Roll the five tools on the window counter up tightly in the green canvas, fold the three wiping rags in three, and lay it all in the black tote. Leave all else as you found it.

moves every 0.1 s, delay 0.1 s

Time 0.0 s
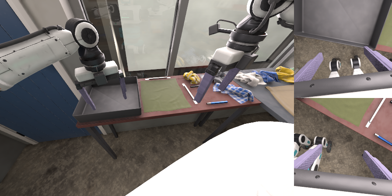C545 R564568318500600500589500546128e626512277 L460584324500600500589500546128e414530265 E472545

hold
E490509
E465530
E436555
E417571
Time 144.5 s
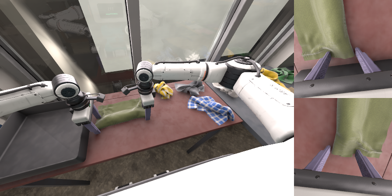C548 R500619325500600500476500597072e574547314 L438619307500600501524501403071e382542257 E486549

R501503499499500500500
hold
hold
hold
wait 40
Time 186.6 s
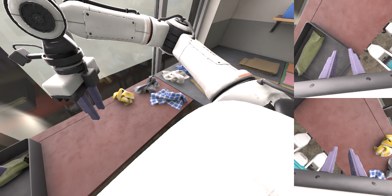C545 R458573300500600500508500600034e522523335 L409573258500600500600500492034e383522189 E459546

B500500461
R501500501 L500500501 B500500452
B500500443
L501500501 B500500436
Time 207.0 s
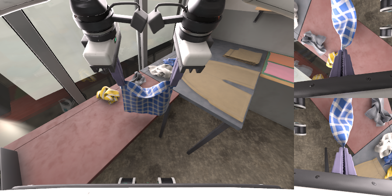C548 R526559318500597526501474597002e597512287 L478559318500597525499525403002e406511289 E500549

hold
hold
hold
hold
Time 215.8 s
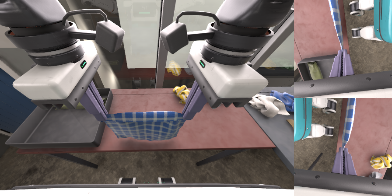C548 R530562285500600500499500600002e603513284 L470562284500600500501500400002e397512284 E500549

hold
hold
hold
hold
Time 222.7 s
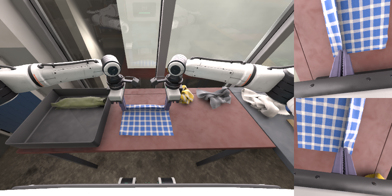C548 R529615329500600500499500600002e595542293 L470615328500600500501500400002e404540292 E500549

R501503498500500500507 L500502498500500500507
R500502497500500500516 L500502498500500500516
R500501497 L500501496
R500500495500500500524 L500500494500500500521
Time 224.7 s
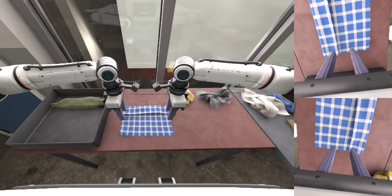C548 R531611315500600500499500600044e601540290 L470611314500600501501501400044e400539290 E500549

R500507465e506501496 L501507465
R501509477 L500510477e495503497
R501510489 L500511489
R500511496 L500510497
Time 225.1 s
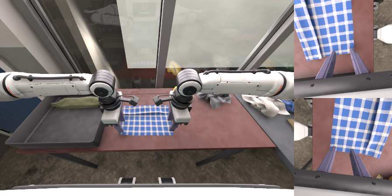C548 R531614303500600501499499600044e604540288 L470614302500600501501501400044e397540288 E500549

R500510499 L500510498
R500507500 L500508499
R500505500 L501505500
R500504500 L500503501
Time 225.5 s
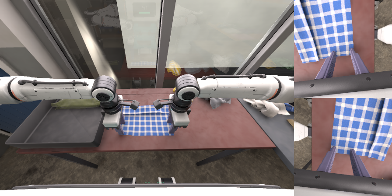C548 R531618302500600500499500600044e604542287 L470618301500600500501500400044e397542288 E500549

R500503500 L500503500
hold
hold
R500501500500500500495 L500501500500500500495
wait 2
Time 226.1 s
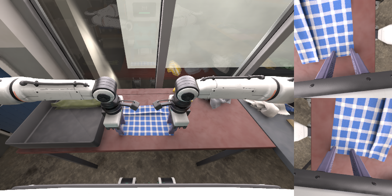C548 R531619302500600500499500600044e604543287 L471619301500600501501501400044e397542288 E500549

hold
hold
hold
R500501500500500500495 L500501500499500500495
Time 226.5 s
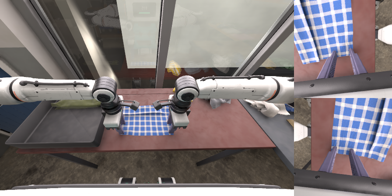C548 R531619302500600500499500600039e604543287 L471619301500600501501501400039e397542288 E500549

hold
hold
R500501500500500500495 L500501500500500500495
hold
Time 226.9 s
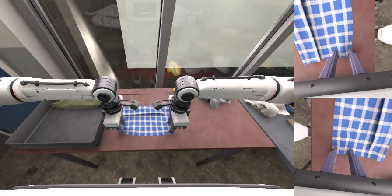C548 R531619302500600500499500600034e604543287 L471619301500600500501500400034e397542288 E500549

R500501500500500500495 L500501500500500500495
hold
R500501500500500500495 L500501500500500500495
hold
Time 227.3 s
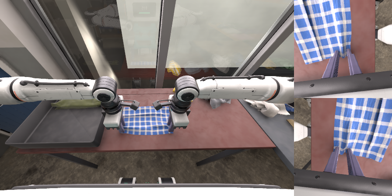C548 R531619302500600500499500600024e604543287 L471619301500600500501500400024e397542288 E500549

R500501500500500500495 L499501500500500500495
hold
hold
R501501500500500500493 L500501500500500500493
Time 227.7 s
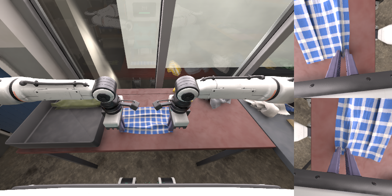C548 R531619302500600500499500600015e604543287 L470619301500600500501500400014e397542288 E500549

R501501500500500500493 L500501500500500500493
R500501500499500500495 L500501500500500500495
hold
R500501500500500499500
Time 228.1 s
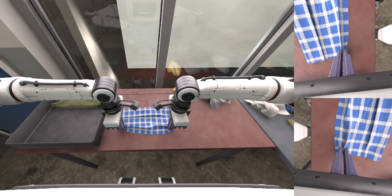C548 R531619302500600500499500600006e604543287 L471619301500600500501500400005e397542288 E500549

hold
hold
hold
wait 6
R501490498 L500489498
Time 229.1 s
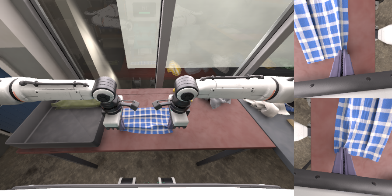C548 R531619302500600500499500600002e604543288 L471619301500600500501500400002e397542288 E500549

R501478497 L500477497
R500471496 L500471496
R500470495 L500470495
R500469494 L500469495
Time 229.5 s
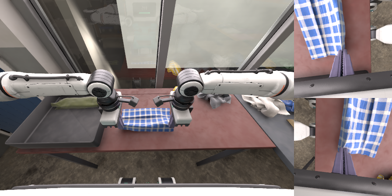C548 R531611301500600500499500600002e605539287 L471611300500600501501501400002e396539288 E500549

R500468493 L500468494e499481499
R500465492 L500465492
R500463491 L500463491
R500461490e500477498 L500461489
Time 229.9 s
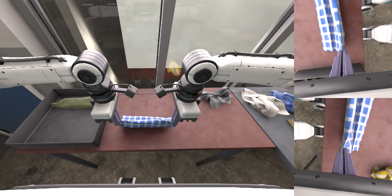C548 R531596298500600500499500600002e605532287 L471596297500600501501501400002e396531287 E500549

R500460489 L500460488499500500500
R500463487 L501463488
R500466487 L501466488
R500470489 L500470488
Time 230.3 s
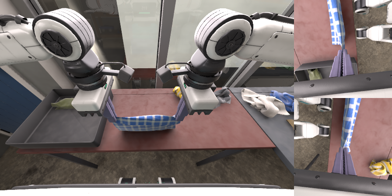C548 R531579293500600500499500600002e605523286 L471579292500600501501501400002e396522287 E500549

R500474489 L500474488
R500477489 L500477489
R501479489 L500479489e502485496
R501481489 L501481489
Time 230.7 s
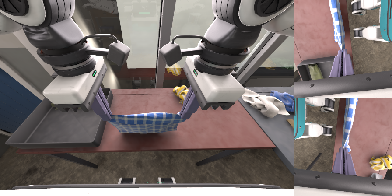C548 R531567288500600500499500600002e604516285 L470567287500600500501500400002e397516285 E500549

R500485489 L501485489
R500492493 L500492493
hold
R500500501
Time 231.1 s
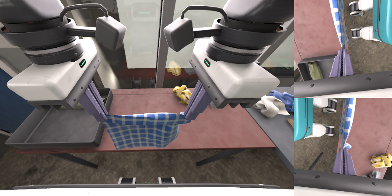C548 R531560283500600500499500600002e603513284 L471561283500600500501500400002e398511284 E500549

L500500501
hold
L500500500
hold
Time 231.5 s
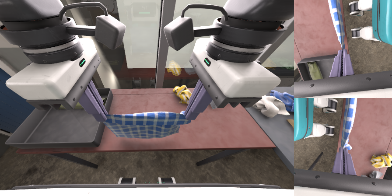C548 R531560284500600500499500600002e603513284 L471560283500600500501500400002e398511284 E500549

hold
hold
hold
hold
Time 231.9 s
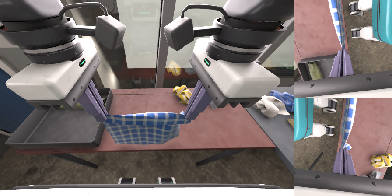C548 R531560284500600500499500600002e603513284 L471560283500600500501500400002e398511284 E500549

hold
hold
hold
hold
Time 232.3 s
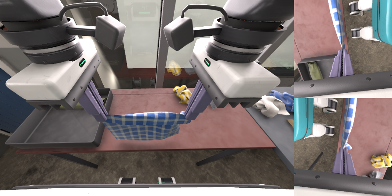C548 R531560284500600500499500600002e603513284 L471560283500600500501500400002e398511284 E500549

hold
hold
hold
hold
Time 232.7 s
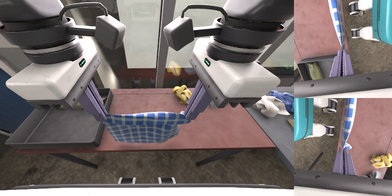C548 R531560284500600500499500600002e603513284 L471560283500600500501500400002e398511284 E500549

hold
hold
hold
hold
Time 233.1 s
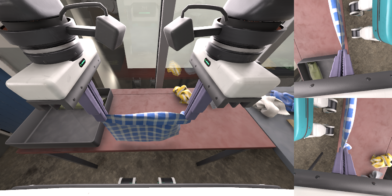C548 R531560284500600500499500600002e603513284 L471560283500600500501500400002e398511284 E500549

hold
hold
hold
hold
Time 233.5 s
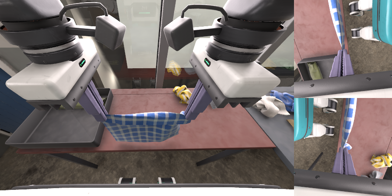C548 R531560284500600500499500600002e603513284 L471560283500600500501500400002e398511284 E500549

hold
hold
hold
hold
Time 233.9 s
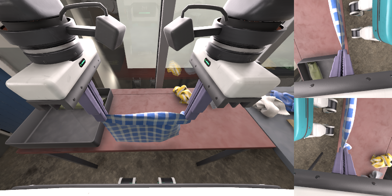C548 R531560284500600500499500600002e603513284 L471560283500600500501500400002e398511284 E500549

hold
hold
R500509504 L500509504
R499519508e503509502 L500519508
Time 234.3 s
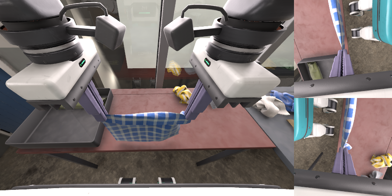C548 R531561284500600500499500600002e603513284 L471561283500600500501500400002e398511284 E500549

R499523511e503510502 L500523512
R500523513 L500523513
R500524515 L500524516
R500524518 L500525519
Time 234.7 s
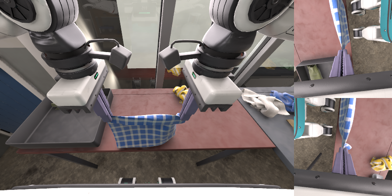C548 R531571289500600500499500600002e604517285 L471571288500600500501500400002e397517286 E500549

R499524521 L500525521
R499525523 L499524523
R500525525 L499524525
R500524525 L500524525
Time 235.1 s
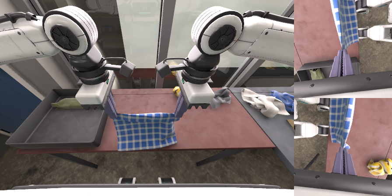C548 R531582298501600499499501600002e604524287 L470582298500600499501499400002e397524287 E500549

R499523525 L500523525e502510503
R499522525 L500522525e503508503
R499521526 L499521525
R500521527 L499521526
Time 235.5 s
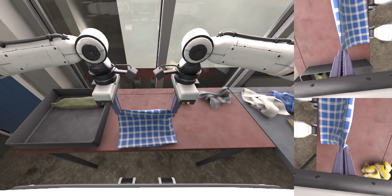C548 R530592310501600499499501600002e602530289 L471592309500600499501499400002e398529289 E500549

R500520527e494507504 L500520527
R499518527e494506504 L500519528
R499517528502500501500e493505504 L499517528503500500500
R499516528504500501500e494507504 L499516528504500500500
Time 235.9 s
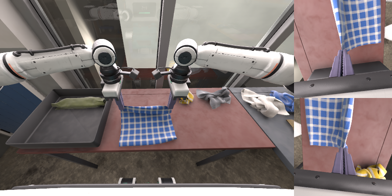C548 R530601322500600500499500600002e599534291 L470601321500600500501500400002e401534291 E500549

R500513530505500500500e493506504 L500514529504500500500
R500513530504500500500 L500512530504500500500
R499512531504500500500 L500512531505500500500
R499510529504500500500 L499510530505500500500
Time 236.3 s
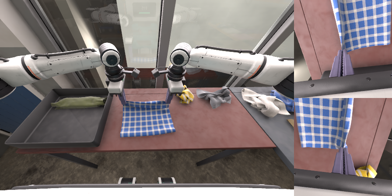C548 R530607335500600505499495600002e596536293 L470607334500600505501505400002e405536293 E500549

R499506517503500500500 L500506518
R501502506
L500500500
hold
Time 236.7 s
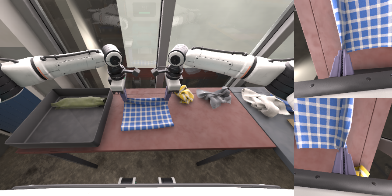C548 R530609341500600508499492600002e593538294 L470609341500600509501509400002e407538294 E500549

hold
hold
R499499496498498500500 L500499493498498500500
R499498493495497500500 L500498486495497500500
R500499491494496500500 L501498482494496500500e498497499
